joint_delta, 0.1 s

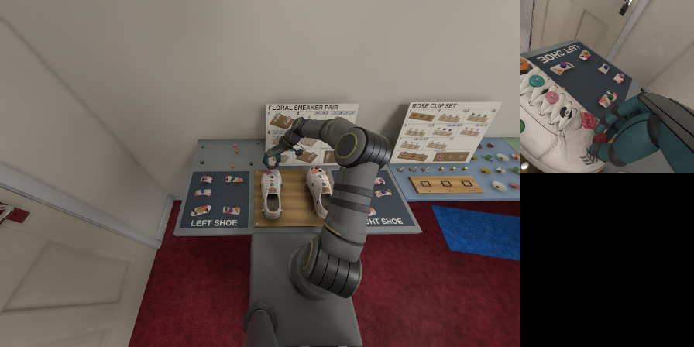R joints 22 49 31 85 16 61 -91, 474 105 903, -24 -1 -97, 3 100 -2, 11, tips 13 27 105, 20 49 105, 5 51 104. Torso joints 576. Base. Head 0 56. Camera 10 158 1536, 56 0 -83, 0 -100 0

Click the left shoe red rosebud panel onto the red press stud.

R500509498504498491494489t501512496i499494498m500497499 B500500500
